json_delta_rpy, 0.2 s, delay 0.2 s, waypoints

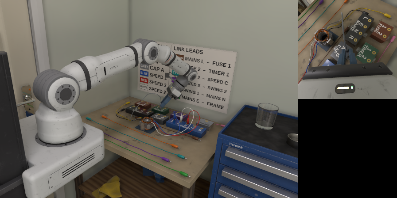R 698 -20 90, -38 46 -80, 78 63 0, 11. Base. Camera -376 -642 602, 78 52 -36, 56 -82 3

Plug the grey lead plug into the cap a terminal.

{"arm": {"position": {"x": -3.4, "y": 3.3, "z": -18.9}, "rotation": {"roll": -0.3, "pitch": 0.3, "yaw": 0.0}, "grip": 0.00}, "base": {"forward": 0.1, "left": -0.1, "turn_left": 0.0}}
